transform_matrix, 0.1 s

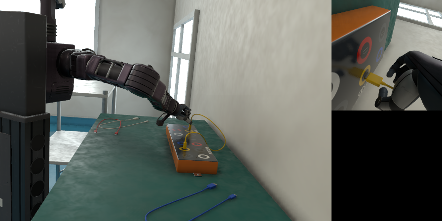R 382 -497 82, 43 -75 -50, 87 50 0, 13, tips 14 22 90, 14 58 92, 6 37 59, -8 34 51, -18 33 46. Base. Camera -811 -905 376, 89 40 -20, 42 -90 9
matrix: -0.246 0.868 0.431 0.382 0.434 0.496 -0.752 -0.497 -0.867 0.002 -0.498 0.082; gripper: 0.013; thumb: 0.014 0.022 0.090; index: 0.014 0.058 0.092; middle: 0.006 0.037 0.059; ring: -0.008 0.034 0.051; little: -0.018 0.033 0.046
base: 0.000 0.000 0.000

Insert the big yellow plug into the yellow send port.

matrix: -0.245 0.870 0.428 0.383 0.434 0.493 -0.754 -0.497 -0.867 0.001 -0.498 0.084; gripper: 0.012; index: 0.014 0.057 0.092; middle: 0.006 0.037 0.062; ring: -0.009 0.034 0.054; little: -0.017 0.032 0.048
